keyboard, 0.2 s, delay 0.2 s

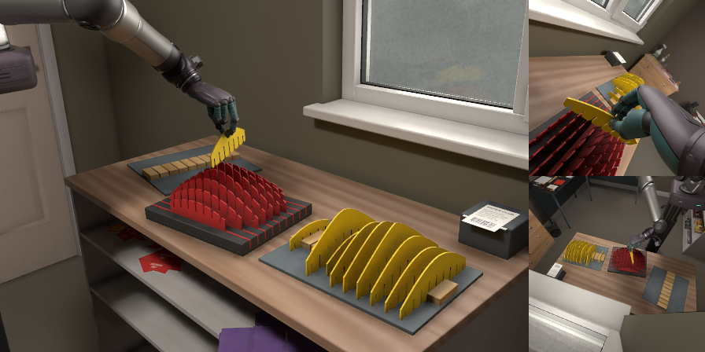R -111 405 1333, 16 99 -5, 91 -16 -38, 0, tips 15 41 124, 24 54 125, 5 54 125, -10 42 56, -22 41 51. Base. Camera 632, -1 37 93, 100 4 0

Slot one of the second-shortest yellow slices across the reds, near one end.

> d23 f19 s26 e5 j1
